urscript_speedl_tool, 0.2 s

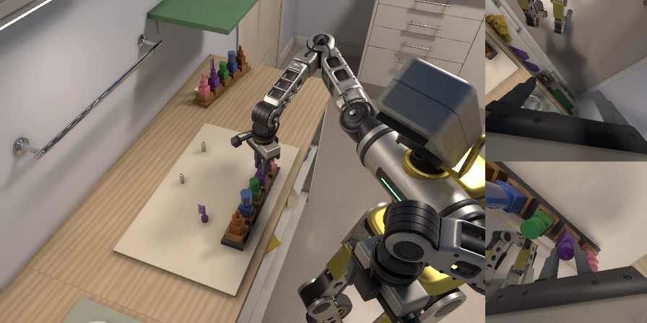R 72 921 902, 0 100 0, -53 0 85, 28. L 217 633 308, 0 100 0, 35 0 -94, 110. Base. Camera 1837, 1 70 71, 100 -1 0

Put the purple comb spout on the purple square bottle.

speedl(in_tool([0.000, 0.000, 0.000, 0.00, 0.00, 2.17]), a=5) # right
rq_move(215) # right
speedl(in_tool([0.000, 0.000, 0.000, 0.00, 0.00, 0.00]), a=5) # left
rq_move(0) # left
set_base([0.000, 0.000, 0.00])
